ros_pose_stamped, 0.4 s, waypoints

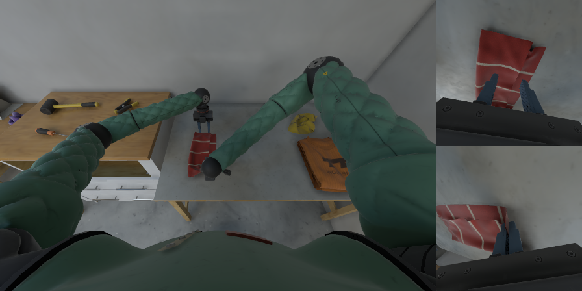R 511 55 835, 41 14 -90, -91 0 -42, 3. L 751 86 891, -26 -1 -97, 0 -100 1, 42. Base. Head 0 53. Camera 141 1 1552, 60 0 -80, 0 -100 0
right_pose: {position: {x: 0.5114, y: 0.0546, z: 0.8352}, orientation: {x: -0.701, y: 0.677, z: -0.104, w: 0.198}}
right_gripper: {position: 0.0025}
left_pose: {position: {x: 0.7509, y: 0.0861, z: 0.8907}, orientation: {x: 0.991, y: 0.000, z: -0.131, w: 0.003}}
left_gripper: {position: 0.0422}
base: {forward: 0.0000, left: 0.0000, turn_left: 0.000}
head: {pan: 0.000, tilt: 0.919}

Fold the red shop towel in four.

right_pose: {position: {x: 0.5107, y: 0.0554, z: 0.8356}, orientation: {x: -0.701, y: 0.677, z: -0.105, w: 0.199}}
right_gripper: {position: 0.0008}
left_pose: {position: {x: 0.7491, y: 0.0882, z: 0.8916}, orientation: {x: 0.991, y: 0.000, z: -0.131, w: 0.004}}
head: {pan: -0.001, tilt: 0.919}
